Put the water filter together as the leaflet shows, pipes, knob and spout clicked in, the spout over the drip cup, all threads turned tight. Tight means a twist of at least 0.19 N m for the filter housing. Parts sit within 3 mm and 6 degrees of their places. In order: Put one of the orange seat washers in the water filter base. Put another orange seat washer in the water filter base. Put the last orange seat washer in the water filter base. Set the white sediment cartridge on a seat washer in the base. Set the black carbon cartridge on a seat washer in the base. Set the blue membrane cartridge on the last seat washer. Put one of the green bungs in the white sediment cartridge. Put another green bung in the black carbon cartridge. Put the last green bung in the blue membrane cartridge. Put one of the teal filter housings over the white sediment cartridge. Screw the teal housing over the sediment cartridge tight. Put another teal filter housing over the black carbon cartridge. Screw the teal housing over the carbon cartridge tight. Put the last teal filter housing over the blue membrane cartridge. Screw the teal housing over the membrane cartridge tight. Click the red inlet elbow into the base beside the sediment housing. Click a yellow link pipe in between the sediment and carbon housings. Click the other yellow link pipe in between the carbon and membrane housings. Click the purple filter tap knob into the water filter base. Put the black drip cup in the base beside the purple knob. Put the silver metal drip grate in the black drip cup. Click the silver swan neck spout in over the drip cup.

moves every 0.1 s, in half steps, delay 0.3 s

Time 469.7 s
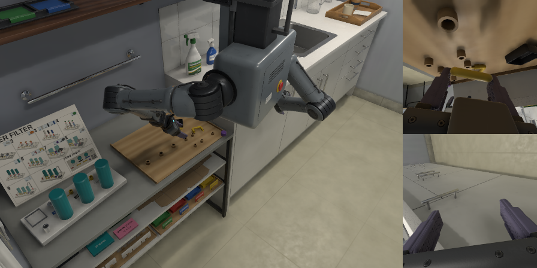C541 R621765622543570557463571441094e622691514 L474763560548576543462474589062e424656479

L519504490498522530500
L519504490500522530500
L517504491500522530500
L517504491498520530500
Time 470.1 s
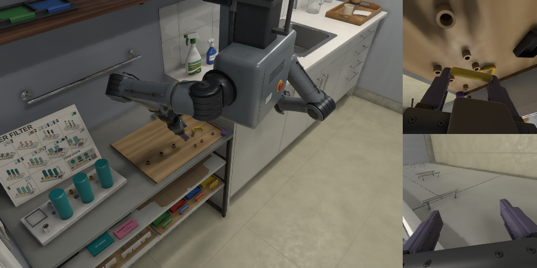C541 R621765622543570557463571441094e622691514 L478764558536586536484468593062e426649488

L519502492499520532500
L519502492499522532500
L517502493498522530500e536492543
L517502493498520530500e529510532
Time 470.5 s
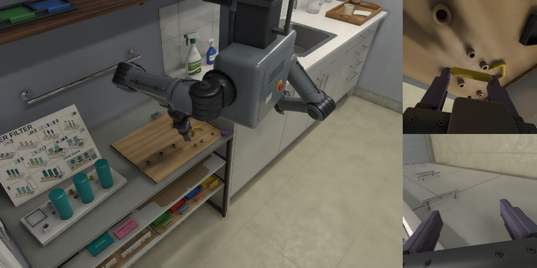C541 R621765622543570557463571441094e622691514 L482764556520593531507467594062e432644498

L519502492500520530500e524528522
L519502492500522530500e521538516
L517500493498522530500e527546516
L518500495498520530500e530546518
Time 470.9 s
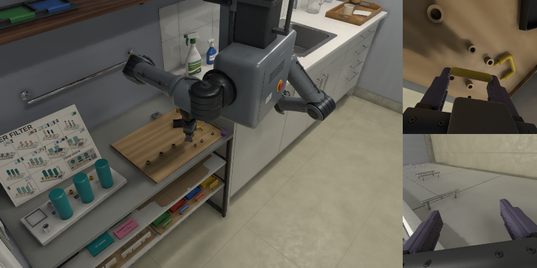C541 R621765622543570557463571441094e622691514 L486765554502596529530472591062e440643507

L518500495500520530500e534548517
L518500495501520532500e537556515
L517502493501520532500e541560513
L517506493498520530500e543560511
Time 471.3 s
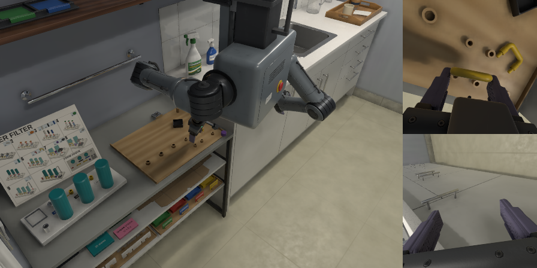C541 R621765622543570557463571441094e623691514 L490765553485594529550481585062e445652511

L514514497500516524500e543546513
L510520497499510516500
L504514500499506508500
L502506500500502502500
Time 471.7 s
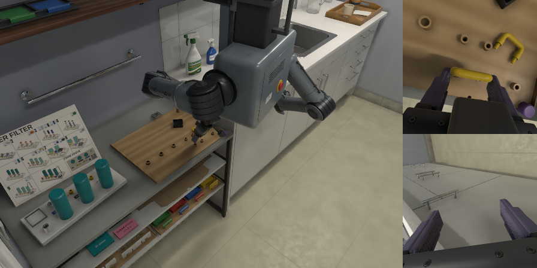C541 R621765622543570557463571441094e622691514 L494765551469589533566495575062e454665513

hold
hold
L500506498498500498500
L498512498498500496500
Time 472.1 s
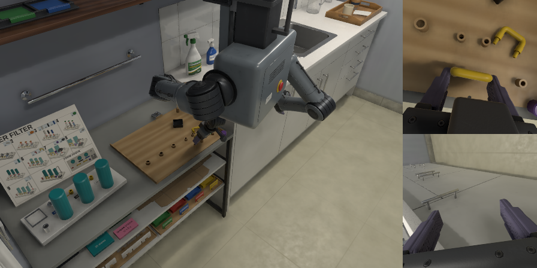C541 R621765622543570557463571441094e622691514 L495768551464586535570500572062e459668515

L498514498e493510491
L498512500e495516488
L500508500e497514490
hold
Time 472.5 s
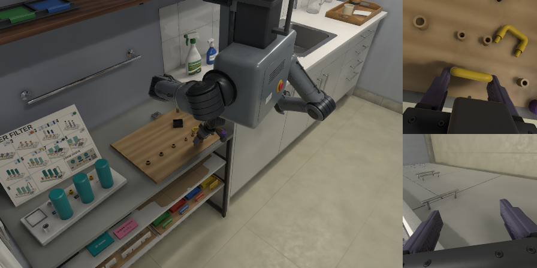C541 R621765622543570557463571441094e622691514 L495770551465587534570500572062e458668515

hold
hold
L500496500
L500488500500500500500
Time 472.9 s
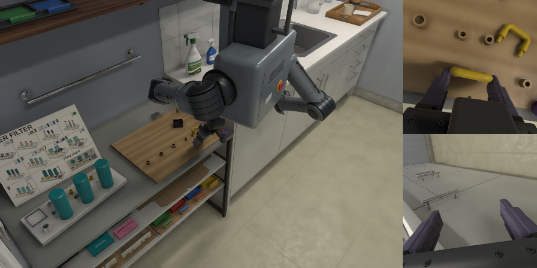C541 R621765622543570557463571441094e622691514 L495771551465587534569500572062e458671513

L498488502
hold
hold
hold
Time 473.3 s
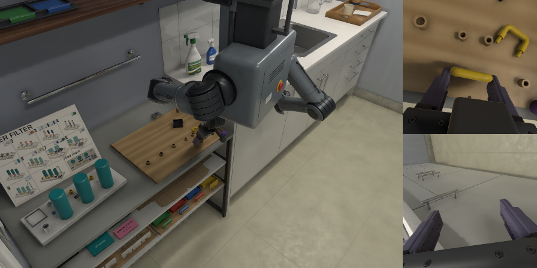C541 R621765622543570557463571441094e622691514 L495769551465587534569500572062e457670513

L500510500
L498518500
L498512500
L498508500500502498500
hold
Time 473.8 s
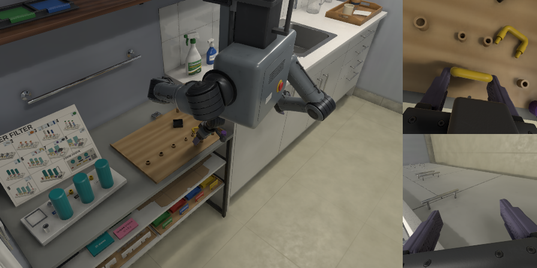C541 R621765622543570557463571441094e622691514 L495770551465587534569500572062e457670513

hold
L498498502
L498490502
L498488502
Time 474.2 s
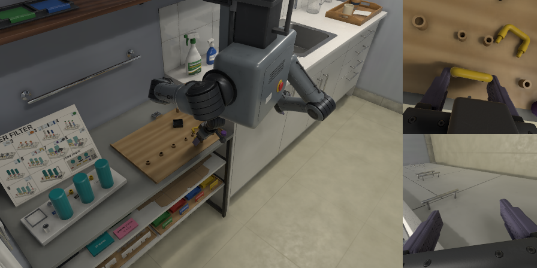C541 R621765622543570557463571441094e622691514 L495771551464587534570500572062e458671513

hold
hold
hold
L504502498500496504500
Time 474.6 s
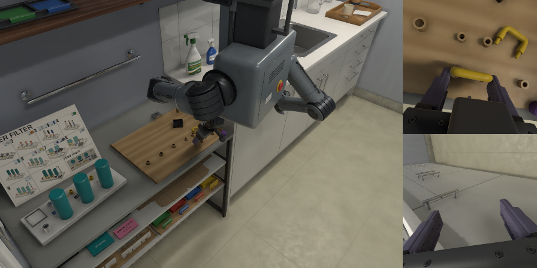C541 R621765622543570557463571441094e622691514 L495769551465587534570500571062e457669513

L506506496502494506500
L506512496
L502514498500498502500
hold
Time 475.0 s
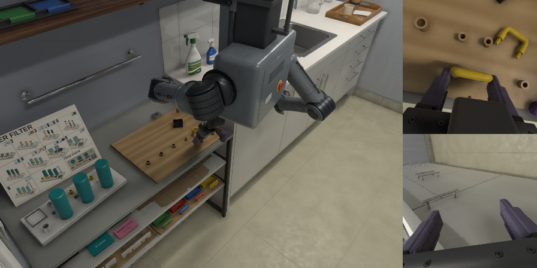C541 R621765622543570557463571441094e622691514 L495769551463587534569500573062e458670514

L500510500
hold
hold
L498500500496500498500
L498492500
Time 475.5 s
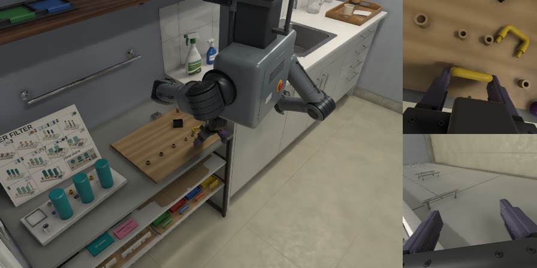C541 R621765622543570557463571441094e622691514 L496770551462585535568500574062e460672514

L500490500
hold
hold
hold
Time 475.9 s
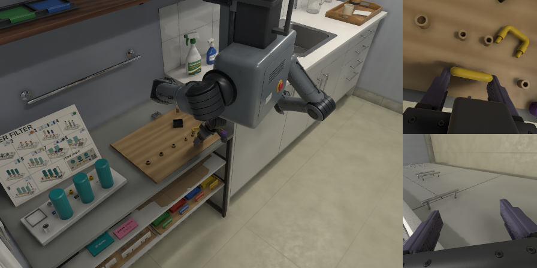C541 R621765622543570557463571441094e623691514 L496769551462586534568501574062e460671514

L494502504
L491506507502502500500
L490510505
L496514500
hold
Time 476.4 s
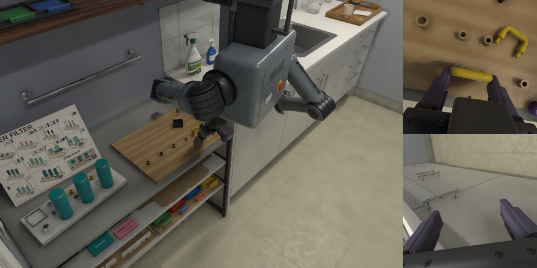C541 R621765622543570557463571441094e622691514 L495769551462586534568501574062e460671514

hold
L502500500
L502492500498498498500
L500490500
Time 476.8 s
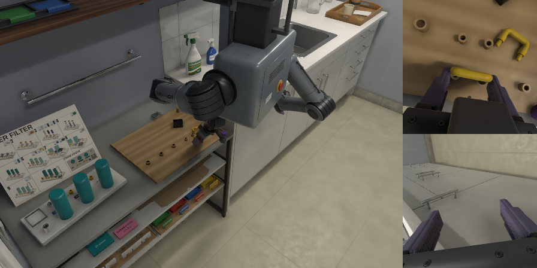C541 R621765622543570557463571441094e622691514 L494770552462585535568500573062e459671514

hold
hold
hold
L506502496
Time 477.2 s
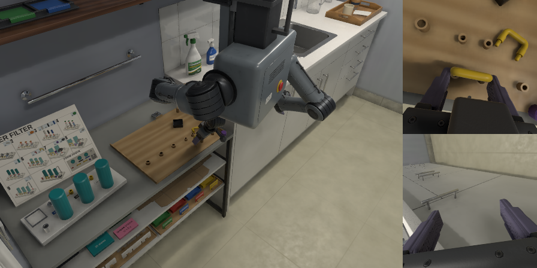C541 R621765622543570557463571441094e622691514 L494769552462586534568500574062e459670514

L511504493
L509510493
L504516498
hold
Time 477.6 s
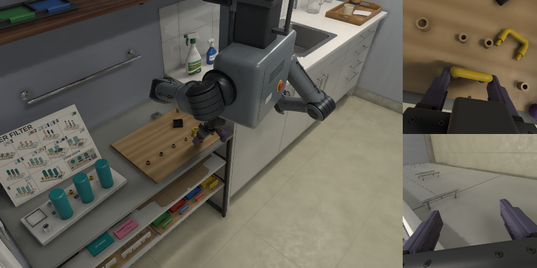C541 R621765622543570557463571441094e622691514 L495769551462586534568500574062e459671514

L500510500
hold
hold
L500500500
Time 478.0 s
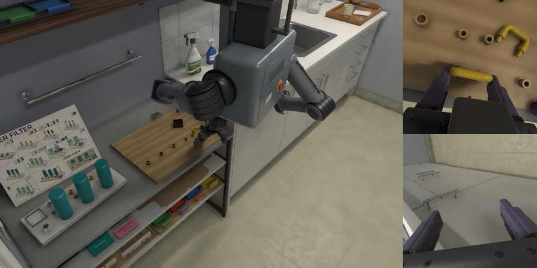C541 R621765622543570557463571441094e622691514 L496770550462586535568500574062e460672514

L500492500e492500495
L498490500
hold
hold
hold
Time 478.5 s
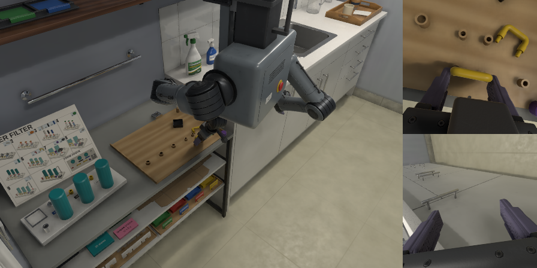C541 R621765622543570557463571441094e622691514 L496769550462586534568500574062e460672514

L502510500
L502518500
L502512500
hold
hold
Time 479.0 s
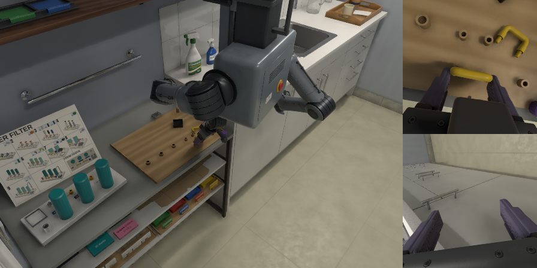C541 R621765622543570557463571441094e622691514 L496770550462586534568501574062e460672514

L500500500
L500492500
L500490500500500500500
hold
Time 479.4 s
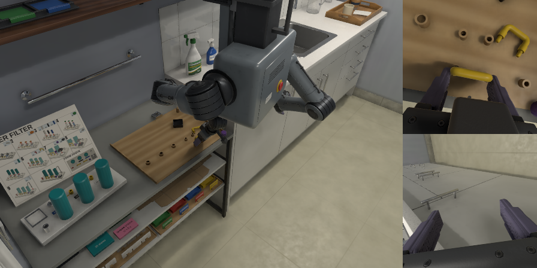C541 R621765622543570557463571441094e622691514 L496771550462586535568501574062e460673514

hold
L500500500
L500502500
L498510500
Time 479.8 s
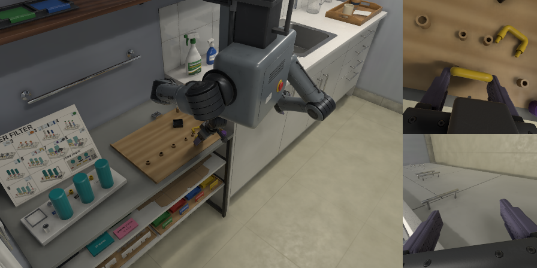C541 R621765622543570557463571441094e622691514 L496769550462586534568501574062e460672514

L500516500
L500512500
hold
hold
L500500500
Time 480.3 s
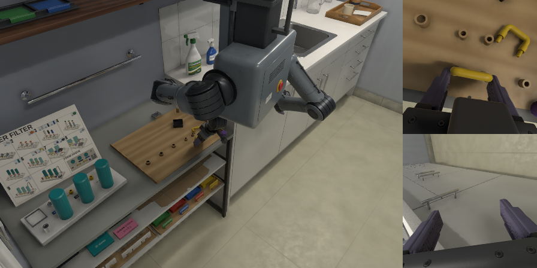C541 R621765622543570557463571441094e622691514 L496771550462586535568501573062e460672514

L500492500
L500490500
hold
hold
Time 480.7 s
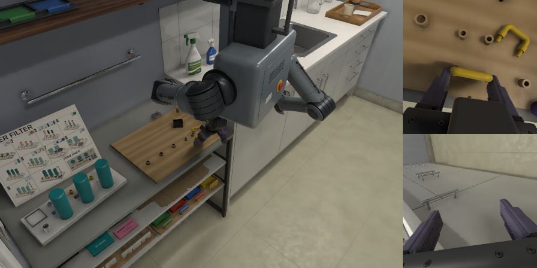C541 R621765622543570557463571441094e622691514 L496770551462586535568501573062e460672514

hold
L500508500500500502500
L500518500
L500514500502500502500
hold
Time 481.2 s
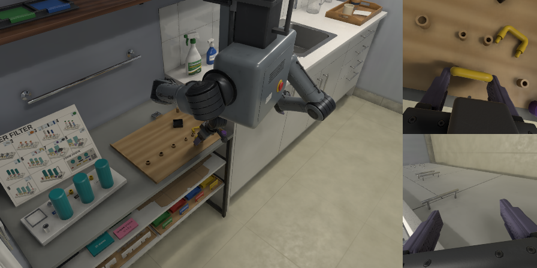C541 R621765622543570557463571441094e622691514 L496769550462586534568501574062e460672514

hold
L500500500
L500492500
L498490500
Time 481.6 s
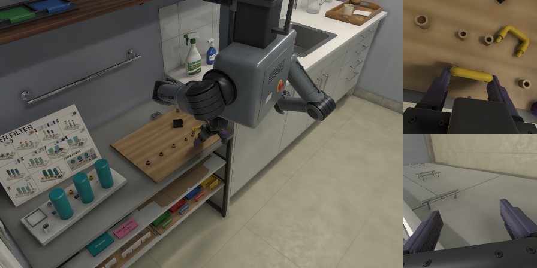C541 R621765622543570557463571441094e622691514 L496771550460585536568501573062e461673514

hold
hold
L502500500
hold
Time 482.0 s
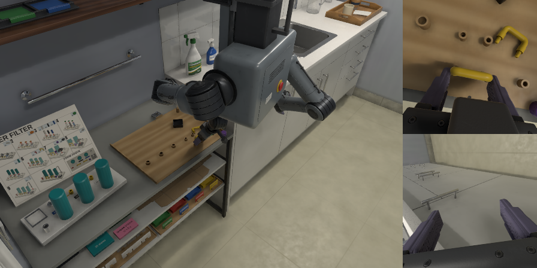C541 R621765622543570557463571441094e622691514 L496769551461585535568501574062e461672514

hold
L496488496497496492500
L491476491495492484500
L485482485494488476500
L483496483494486470500
L482504481493484466500
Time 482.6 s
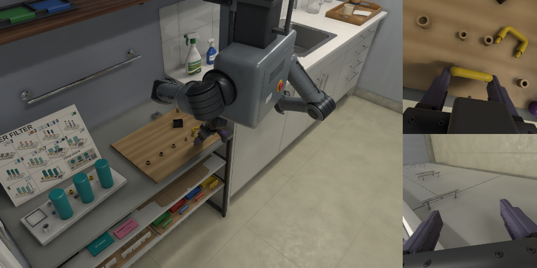C541 R621765622543570557463571441094e622691514 L496768550462586534567500574062e459671514

L484506481491484467500e433498435
L485504483491484467500
L485504483493484466500
L485506483493484466500
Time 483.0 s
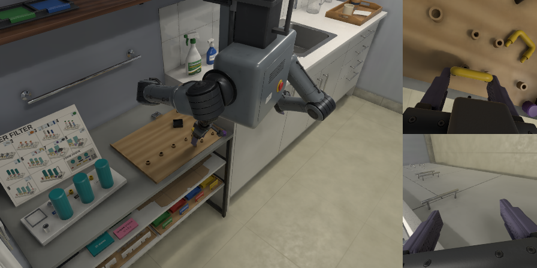C541 R621765622543570557463571440094e622691514 L492767547478594526558491581062e445667505

L483506483491484467500
L483504483491484467500
L485504483493484466500
L484504481493484466500e476494450
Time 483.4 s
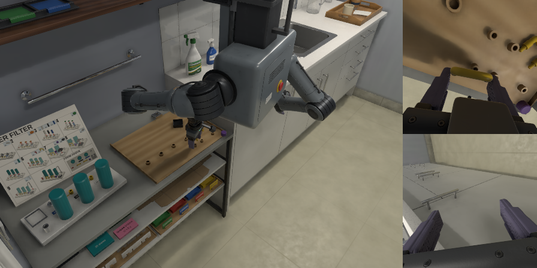C541 R621765622543570557463571441094e623691514 L489767543497598520546484588062e434668491

L485502483491484467500e479486462
L483502485491484467500e483490465
L483502485491484467500e485496463
L483502483491484469500e489500463
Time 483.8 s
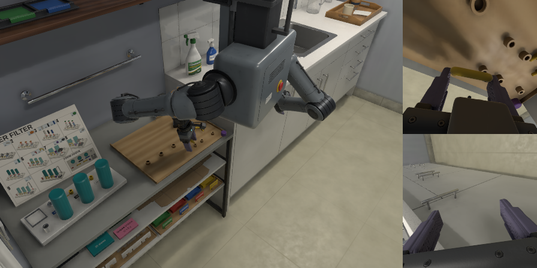C541 R621765622543570557463571440094e622691514 L485768539523596514528480594062e427667478

L485502483491484469500e493506464
L485500485493484466500e495510466
L483500485493482466500
L483500485491482467500
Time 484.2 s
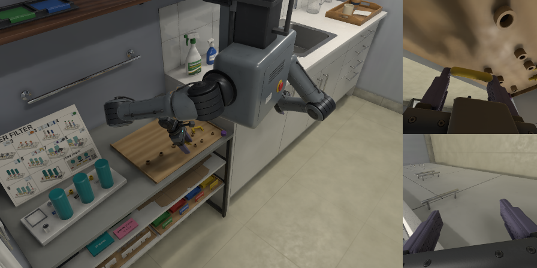C541 R621765622543570557463571440094e622691514 L481769536544589512511481598062e424666470

L483500485491484467500
L483500487493484468500e501510486
L481498488493484468500e500506494
L479500486491484467500e503512494
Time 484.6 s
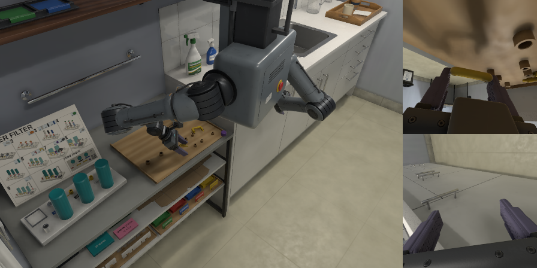C541 R621765622543570557463571440094e622691514 L478769532564576514494487599062e423669463

L481502488491484469500e506516498
L487512489494488474500e510518503
L492522495497492482500
L498528498
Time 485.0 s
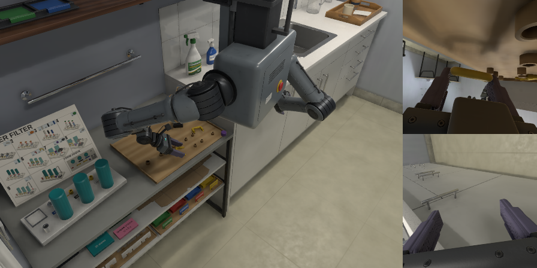C541 R621765622543570557463571441094e623691514 L474768530577561518481495598062e424672461

L500526500
L500516500
hold
hold
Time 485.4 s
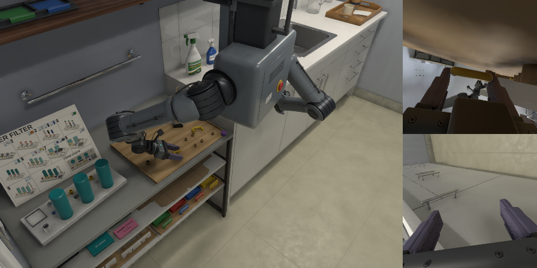C541 R621765622543570557463571441094e622691514 L471773528585548522473503596062e426676463

L500502500500500500518
hold
hold
hold
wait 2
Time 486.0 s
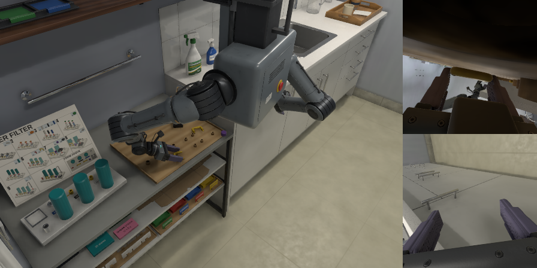C541 R621765622543570557463571441094e622691514 L471774528585548522473503596062e427677464

hold
hold
L500476498
L500450500
L498440500
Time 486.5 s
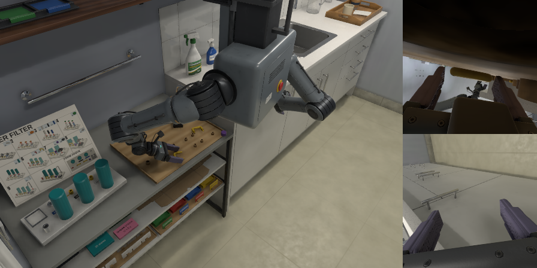C541 R621765622543570557463571441094e622691514 L471774528585548522473503596080e427677464

L498448500
L500470500
hold
hold
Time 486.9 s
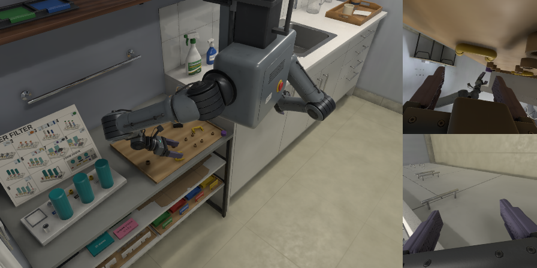C541 R621765622543570557463571441094e622691514 L471766528585548522473503596080e424672459

hold
hold
B501501493
B503503482
B504504469
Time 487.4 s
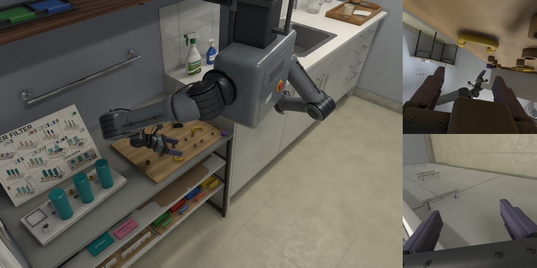C541 R621765622543570557463571441094e622691514 L471762528585548522473503596080e423670458

B506506457
B507507446
B509509438
B510509431
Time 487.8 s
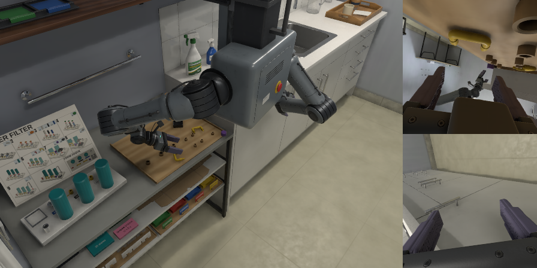C541 R628765616546570554459571443094e622691509 L472762532586548516480503598080e420670464

B510510427
B510510425
B510510426
B510509429
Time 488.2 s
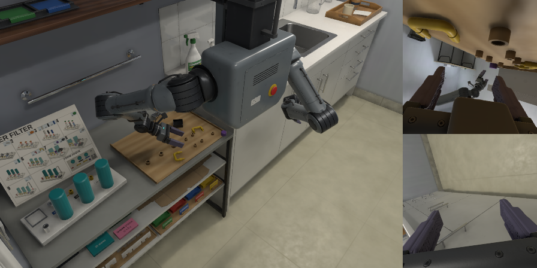C541 R642765599555570546450571451094e618691494 L475762543588548502496503600080e411670486

B509509434
B508508441
B507507451
B505505462
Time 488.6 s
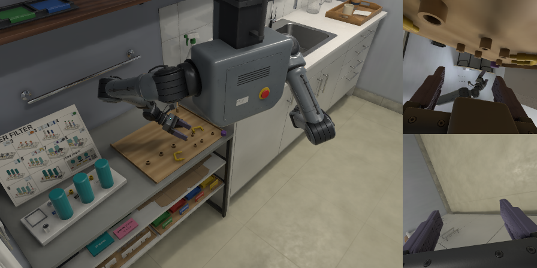C541 R659765570564570531439571465094e610691476 L482762557585548480521503598080e407670515

B504503474
B502502487
hold
hold
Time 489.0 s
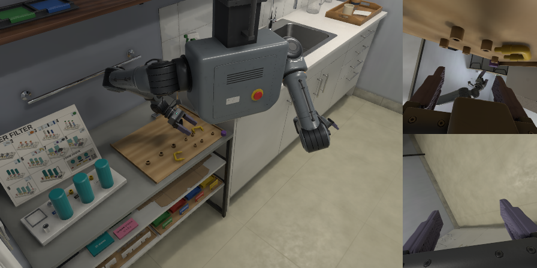C541 R664765552568570522435571474094e602691464 L488762565582548468535503594080e407670535

hold
hold
hold
hold
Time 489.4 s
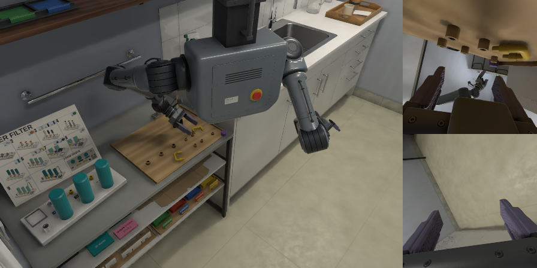C541 R665765550568570521435571474094e601691463 L488762565581548467536503593080e408670538

L500502506501496508496
L503504512499490516491
L505506516500486524500
L505508518500482530485
L504506522501480532500
